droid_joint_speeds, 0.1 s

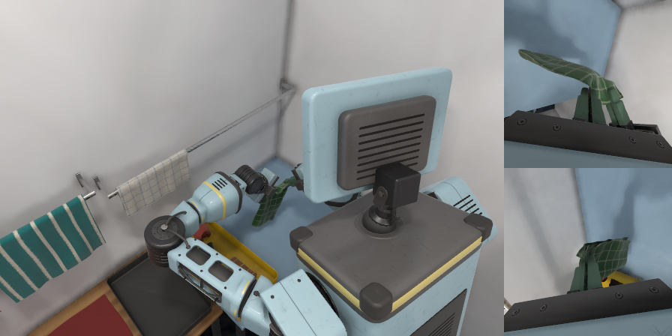R joints 46 7 -28 132 10 -105 -72, 482 -91 248, 70 24 -67, -63 -23 -74, 2. L joints 111 32 -96 109 88 -45 90, 478 -19 248, 18 -62 -76, 15 -75 65, 2. Torso joints 464. Base. Camera -122 456 1099, 60 -39 -70, -52 -85 2

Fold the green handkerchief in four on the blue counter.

[0.03, -0.04, -0.08, -0.01, -0.14, 0.02, 0.07, 0.97, -0.06, -0.05, 0.06, -0.13, 0.25, -0.05, -0.23, 0.97, 0.000, 0.000, 0.000, 0.00]
